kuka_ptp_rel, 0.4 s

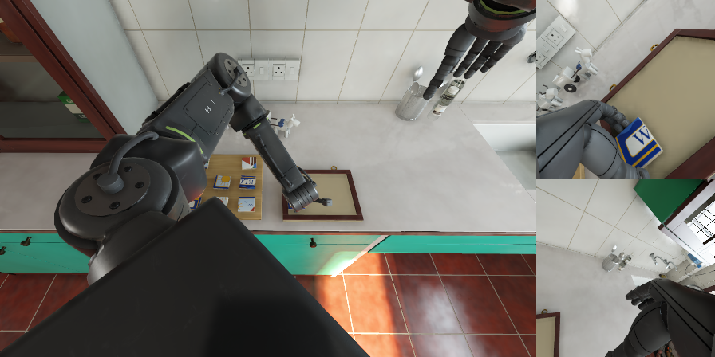R joints 137 -1 -116 79 105 -67 76, 529 93 467, 0 0 -100, 100 0 0, 81, tips 13 -10 103, 18 89 104, 3 90 105, -11 90 102, -24 88 86. L joints 84 42 -135 116 34 -75 144, 410 240 29, -6 -6 -100, -70 -71 8, 58, tips 13 -5 105, 20 -75 106, 6 -76 105, -8 -35 51, -18 -34 46. Torso joints 812. Base. Head 46 55. Camera 104 53 658, 40 41 -82, 72 -70 0

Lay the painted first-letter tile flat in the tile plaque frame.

R: PTP_REL {A1 0.01, A2 0.11, A3 -0.03, A4 0.15, A5 -0.04, A6 0.06, A7 0.05}
L: PTP_REL {A1 -1.91, A2 1.13, A3 2.59, A4 1.81, A5 -0.31, A6 -1.25, A7 -1.43}
L: GRIP(59.2)
L: SET_index({index_x 0.0, index_y 1.4, index_z 0.0})
L: SET_ring({ring_x 0.0, ring_y 0.1, ring_z 1.1})
L: SET_little({little_x -0.2, little_y 0.0, little_z 1.1})
